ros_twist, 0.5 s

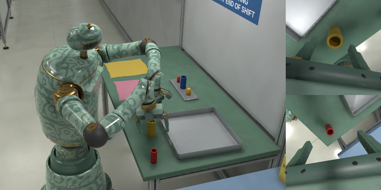R 492 -250 173, 19 1 -98, 98 -1 19, 110. L 470 -56 126, 0 0 -100, -57 -82 0, 76. Base. Camera 597 -1438 1048, -11 86 -50, 99 13 0

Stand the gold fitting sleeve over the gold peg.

right_twist: {linear: {x: 0.000, y: 0.000, z: 0.000}, angular: {x: 0.00, y: 0.00, z: 0.00}}
right_gripper: {position: 0.110}
left_twist: {linear: {x: -0.015, y: -0.003, z: -0.041}, angular: {x: 0.00, y: 0.00, z: 0.00}}
left_gripper: {position: 0.076}
cmd_vel: {linear: {x: 0.000, y: 0.000}, angular: {z: 0.000}}
